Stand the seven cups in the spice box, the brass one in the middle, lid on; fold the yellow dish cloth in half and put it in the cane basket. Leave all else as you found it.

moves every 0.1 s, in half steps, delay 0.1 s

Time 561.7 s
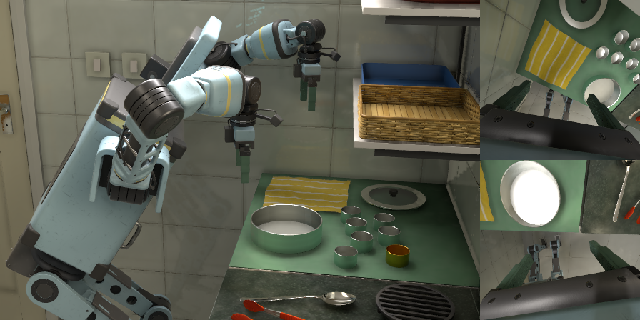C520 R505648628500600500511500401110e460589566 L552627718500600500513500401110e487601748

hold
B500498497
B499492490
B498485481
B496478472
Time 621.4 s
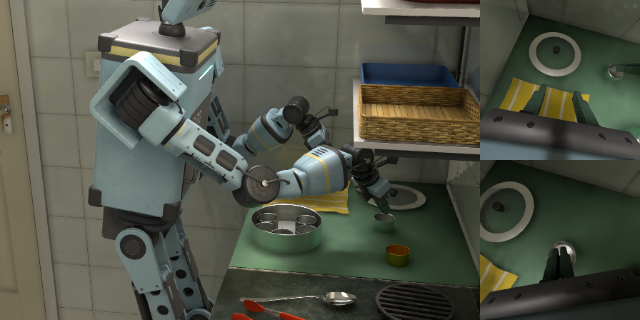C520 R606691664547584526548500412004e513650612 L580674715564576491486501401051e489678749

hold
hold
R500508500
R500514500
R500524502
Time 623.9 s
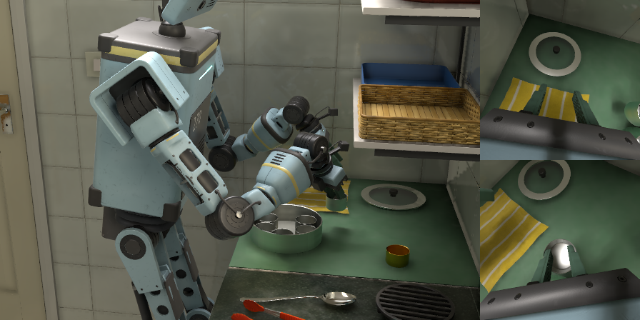C520 R569682665540584537568499427029e497664595 L580674715564576491485501401051e489678749

R389504505500482502500
R397504504500484500500
R407504503500484500500
R429502503500488502500
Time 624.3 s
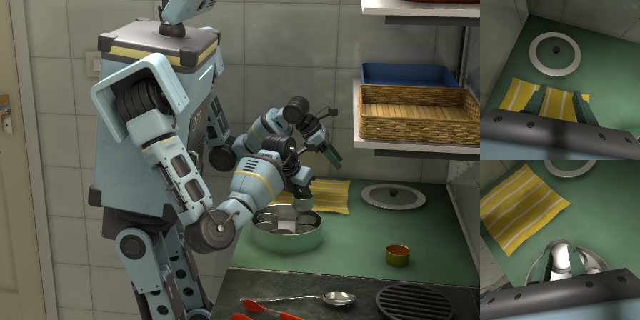C520 R546683666535584542577499436029e486669587 L579674715564576491485501401051e489678749

R455502503500492502500
R482502502
hold
hold
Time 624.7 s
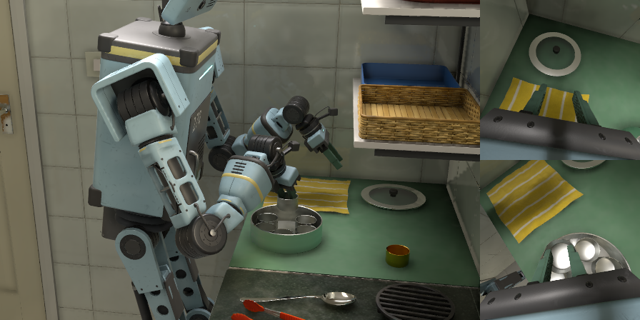C520 R537683666533584544580500440029e481671584 L579674715564576491485501401051e489678749

hold
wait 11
R500510500
R500520500
R498536500
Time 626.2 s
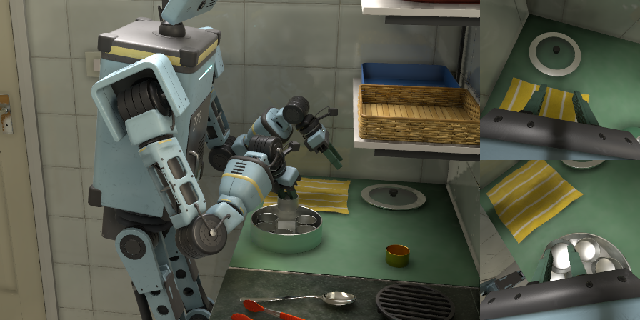C520 R538684666533584544580500440029e481671584 L580674715564576491486501401051e489678749

R498546502
R500546502
R500538502
R500530500
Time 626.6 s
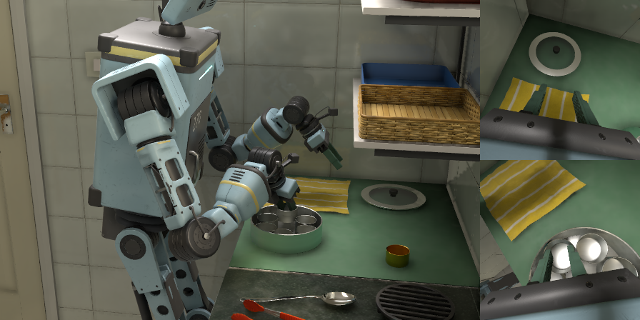C520 R537693666533584544580500440029e477672583 L579674715564576491485501401051e489678749

R500522500
R500512500
R500504500500498500490
R500504500500500502490
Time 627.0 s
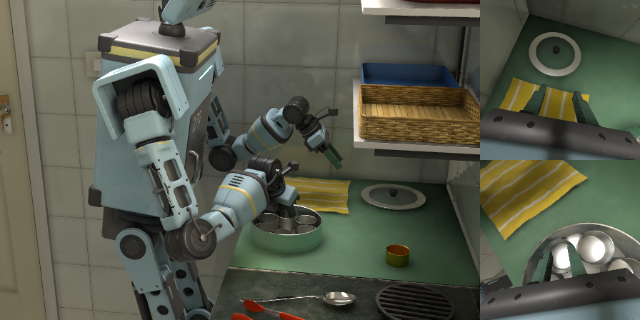C520 R537697666533584544580500440029e475673583 L579674715564576491485501401051e489678749

R500506500500500500490
R500504500500500500488
R500498498
R500486498500504500500
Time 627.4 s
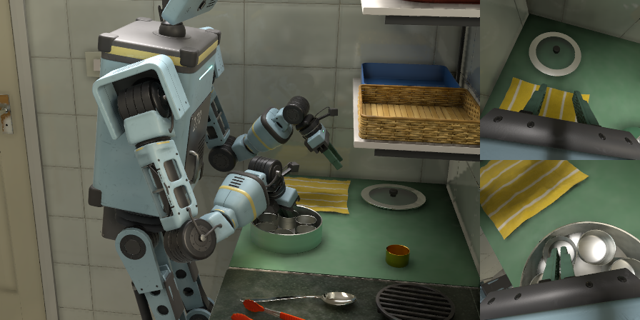C520 R537698666532584544581500441004e475673583 L580674715564576491485501401051e489678749

R498472496500506500500
R499448492500512500500
R508432483500518500500
R538454466500522500500
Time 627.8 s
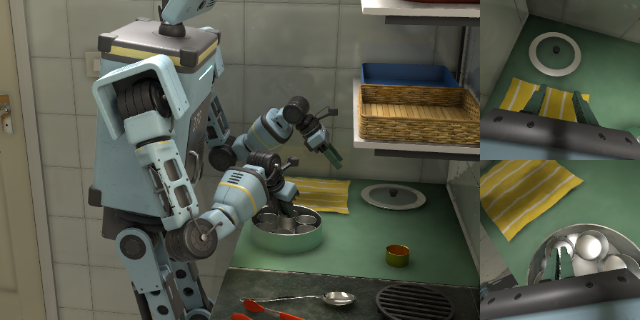C520 R537694666533584543578500438004e476673583 L580674715564576491485501401051e489678749

R571486450500524500500
R586502442500526500500
R590504438500526500500
R590504438500526500500
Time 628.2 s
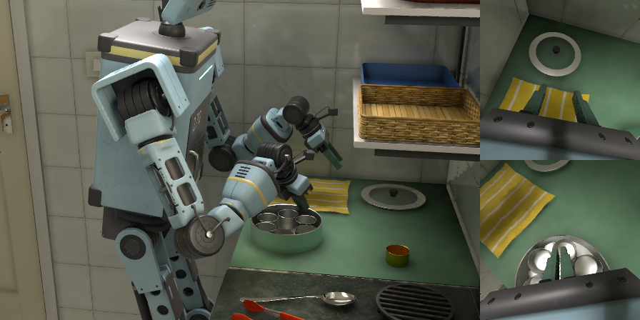C520 R548686657540584536566500425004e481670583 L579674715564576491486501401051e489678749

R588504438500526500500
R588504438500526500500
R588506436500526498500
R586508436498526498500
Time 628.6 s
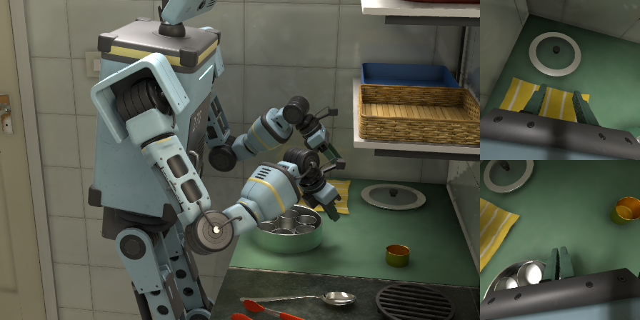C520 R567687643546584528550501414004e487667582 L579674715564576491486501401051e489678749

R586508436498524500500
R586508436500524500500
R584510438500524500500
R578510441500524500500
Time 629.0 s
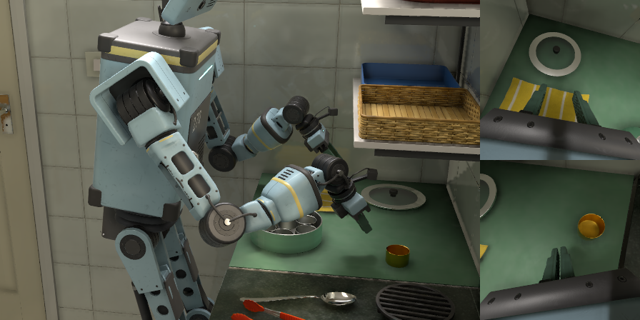C520 R589689628551584517531500405004e495662584 L579674715564576491486501401051e489678749

R571508448500520498500
R551506462498516498500
R529504475498510500500
R513502490
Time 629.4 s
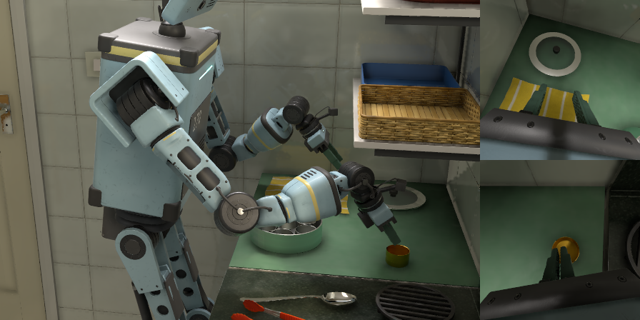C520 R604691616553584509516500401004e502657587 L580674715564576491486501401051e489678749

R504500497
hold
hold
hold
R500506500
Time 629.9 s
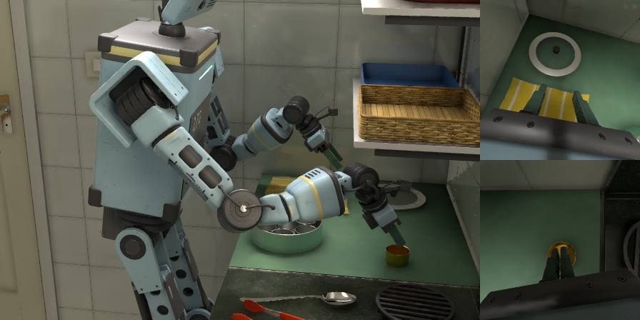C520 R605691615553584508515500401004e504656588 L580674715564576491485501401051e489678749

R500514500
R500524502
R502530502
R502528502
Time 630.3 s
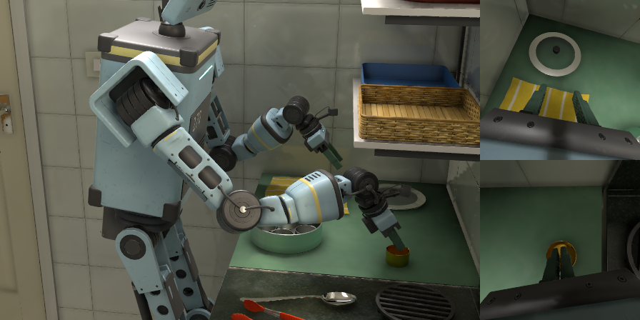C520 R605695615553584508515500401004e503657588 L579674715564576491486501401051e489678749

R500518500500500500533
R500510500
R500506500
hold
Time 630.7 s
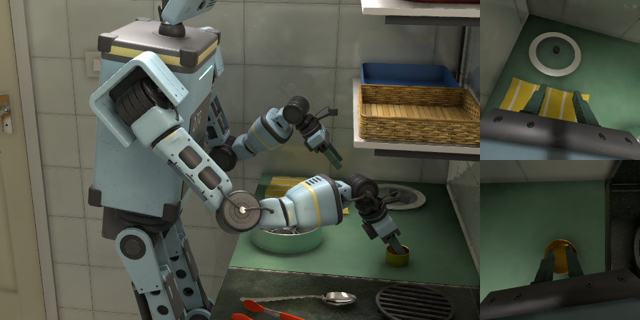C520 R606699615553584508515500401026e503657589 L579674715564576491486501401051e489678749

hold
hold
R498502500
R496490502500498500500
R491476505500496500500
